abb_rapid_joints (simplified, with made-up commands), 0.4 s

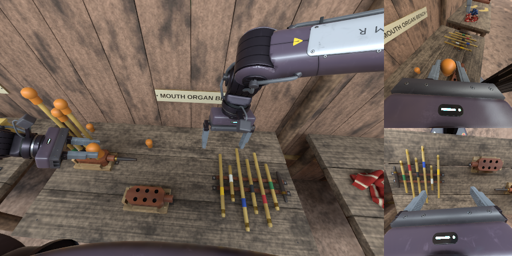R joints 133 23 -123 111 -59 41 -12, 410 -69 341, -15 7 -99, -12 99 9, 110. L joints -50 64 58 112 -73 43 31, 370 335 325, 30 -83 -47, -94 -34 1, 36. Torso joints 825. Base. Camera 132 8 733, 65 5 -76, 8 -100 0
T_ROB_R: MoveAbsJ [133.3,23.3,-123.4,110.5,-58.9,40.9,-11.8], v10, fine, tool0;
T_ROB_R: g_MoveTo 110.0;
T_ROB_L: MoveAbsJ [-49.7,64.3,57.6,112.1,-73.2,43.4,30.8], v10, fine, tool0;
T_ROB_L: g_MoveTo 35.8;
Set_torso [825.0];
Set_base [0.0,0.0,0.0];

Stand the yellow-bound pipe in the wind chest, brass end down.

T_ROB_R: MoveAbsJ [125.9,24.4,-121.6,109.2,-61.7,36.6,22.4], v100, fine, tool0;
T_ROB_L: MoveAbsJ [-49.8,64.3,57.5,112.1,-73.1,43.4,30.7], v10, fine, tool0;
T_ROB_L: g_MoveTo 0.0;
Set_torso [825.9];
